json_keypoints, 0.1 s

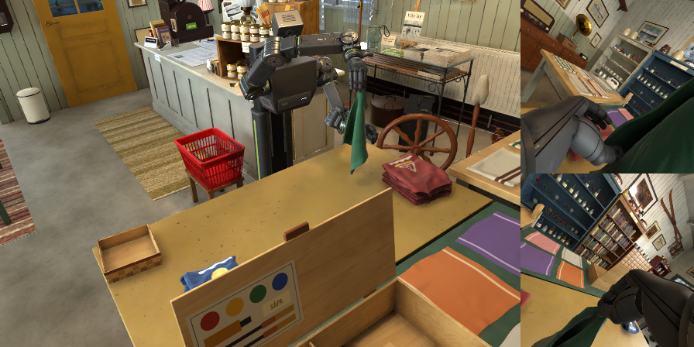R 650 -63 391, 31 -16 -94, 83 -44 35, 0, tips 13 34 105, 18 44 106, 4 42 105, -11 39 102, -23 39 92. L 649 -15 182, 88 -45 -15, -46 -89 0, 35, tips 13 -16 104, 18 -63 105, 4 -63 105, -10 -64 102, -23 -66 91. Base. Camera 1662 -1037 888, -76 40 -52, 50 86 -8
{"right": {"points": [612.9, -43.5, 504.0, 641.5, -58.9, 388.0, 658.0, -67.7, 395.0], "thumb": [13.0, 34.4, 104.6], "index": [18.2, 43.6, 105.9], "middle": [3.8, 42.1, 105.1], "ring": [-10.8, 38.6, 102.4], "little": [-23.3, 39.5, 92.0]}, "left": {"points": [543.8, 39.2, 200.9, 636.5, -39.7, 182.4, 661.7, 8.9, 182.5], "thumb": [12.8, -15.5, 104.2], "index": [17.5, -62.9, 104.9], "middle": [3.6, -62.9, 105.4], "ring": [-10.4, -63.8, 102.1], "little": [-22.9, -65.5, 91.3]}, "base": [0.0, 0.0, 0.000]}

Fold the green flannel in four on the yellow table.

{"right": {"points": [612.9, -43.3, 504.1, 641.5, -58.7, 388.1, 658.0, -67.5, 395.1], "thumb": [19.7, 74.1, 77.5], "index": [15.3, 19.2, 92.5], "middle": [4.2, 30.5, 98.3], "ring": [-10.7, 39.3, 102.4], "little": [-22.8, 40.3, 91.2]}, "left": {"points": [543.8, 39.2, 200.8, 636.6, -39.6, 182.2, 661.7, 9.0, 182.4], "thumb": [12.9, -15.3, 104.2], "index": [18.3, -63.4, 105.4], "middle": [3.4, -62.4, 104.9], "ring": [-10.5, -64.0, 102.1], "little": [-22.8, -65.4, 91.3]}, "base": [0.1, 0.0, 0.000]}
